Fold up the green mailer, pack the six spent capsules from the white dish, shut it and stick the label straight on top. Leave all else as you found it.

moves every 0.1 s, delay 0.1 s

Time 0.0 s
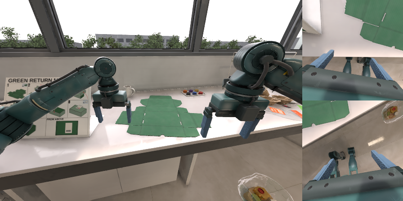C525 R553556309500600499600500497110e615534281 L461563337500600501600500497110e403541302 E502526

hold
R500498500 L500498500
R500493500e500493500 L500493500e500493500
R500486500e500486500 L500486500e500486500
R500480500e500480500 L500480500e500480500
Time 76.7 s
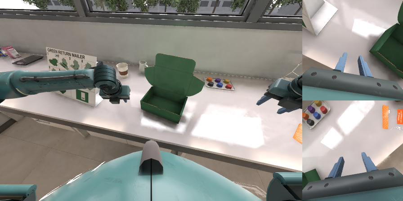C545 R616575317527592529573500432054e633538234 L461590342495590544600505502034e392536297 E500546

B489461571
B489462569
B489464566
B490466562
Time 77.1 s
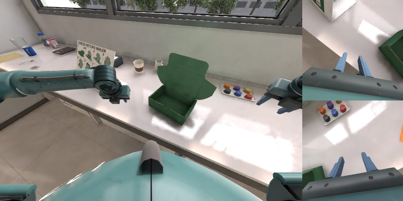C545 R616575317527592529573500432054e633538234 L461590342495590544600505502034e392536297 E500546

B490469556
B491472551
B492474547
B493478541
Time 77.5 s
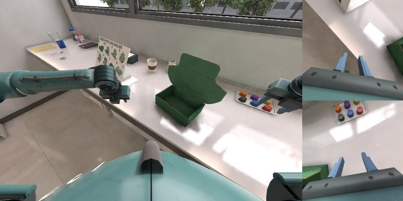C545 R616576317527592529573500432054e633538234 L461590342495590544600505502034e392536297 E500546

B494482533
B495486526
B497490519
B498494511
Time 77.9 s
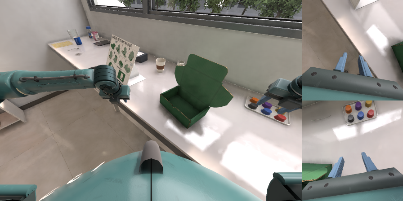C545 R616576317527592529573500432054e633538234 L461590342494590544600505502034e392536297 E500546

hold
hold
R515508513
R531517527
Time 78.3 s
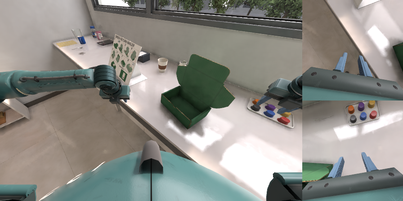C545 R616576317527592529573500432054e633538234 L461590342494590544600505502034e392536297 E500546

R540522533
R539521532500499500500
R539520532
R539521532
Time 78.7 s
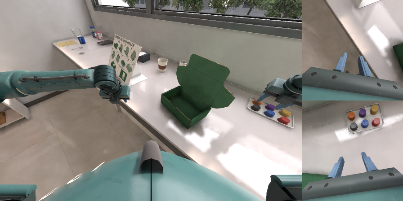C545 R630583329526592529574500432054e633537240 L461590342494590544600505502034e392536297 E500546

R539521532
R538521532
R537523531
R536528530
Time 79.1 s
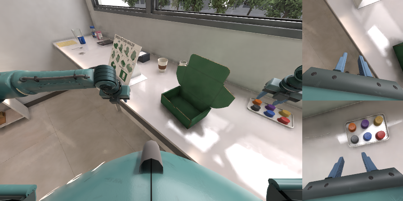C545 R646592343526592529574500433054e632535251 L461590342494590544600505502034e392536297 E500546

R532535525501499499500e490505534
R525538518e490507530
R515526509
hold
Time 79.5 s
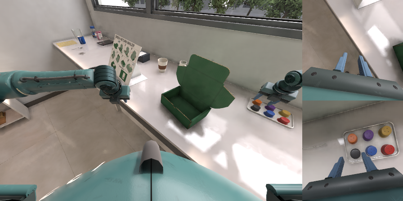C545 R659607353526592529574500433054e628537266 L461590342494590544600505502034e392537297 E500546

hold
hold
hold
hold
R500500501
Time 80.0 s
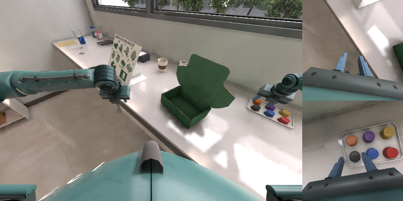C545 R661609354526592530575500433054e627538267 L461590342494590544600505502034e392536297 E500546

hold
hold
hold
R501511497
